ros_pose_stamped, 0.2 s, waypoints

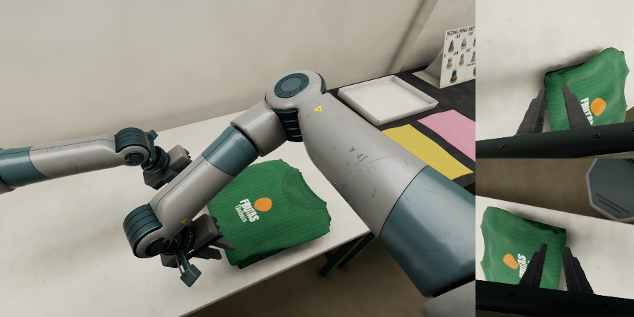R 361 39 132, 20 -45 -87, -35 80 -49, 32. L 563 127 131, 20 -45 -87, 35 -80 49, 32. Base. Head 0 48. Camera 135 3 739, 67 0 -75, 0 -100 0
right_pose: {position: {x: 0.3607, y: 0.0389, z: 0.1315}, orientation: {x: -0.198, y: 0.947, z: -0.246, w: 0.052}}
right_gripper: {position: 0.0316}
left_pose: {position: {x: 0.5634, y: 0.1273, z: 0.1312}, orientation: {x: 0.946, y: 0.198, z: 0.054, w: 0.250}}
left_gripper: {position: 0.0316}
base: {forward: 0.0000, left: 0.0000, turn_left: 0.000}
head: {pan: 0.001, tilt: 0.838}

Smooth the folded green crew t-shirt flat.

right_pose: {position: {x: 0.3613, y: 0.0387, z: 0.1513}, orientation: {x: -0.201, y: 0.959, z: -0.196, w: 0.040}}
left_pose: {position: {x: 0.5640, y: 0.1272, z: 0.1507}, orientation: {x: 0.958, y: 0.201, z: 0.042, w: 0.200}}
